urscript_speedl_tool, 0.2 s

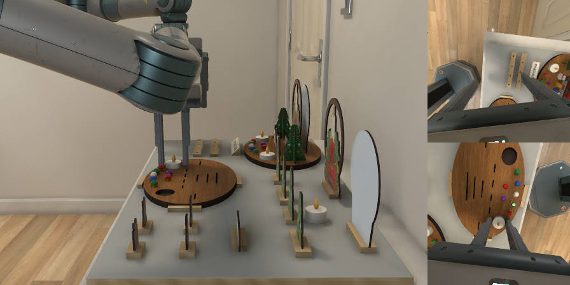R -94 299 1040, 0 100 0, -100 0 2, 42. L -97 207 1227, 0 100 0, 97 0 24, 128. Camera 343, 0 24 97, 100 2 0

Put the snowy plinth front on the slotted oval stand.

speedl(in_tool([0.086, -0.034, -0.098, 0.00, 0.00, 0.00]), a=5) # right
rq_move(171) # right
speedl(in_tool([0.000, 0.000, 0.000, 0.00, 0.00, 0.00]), a=5) # left
rq_move(1) # left
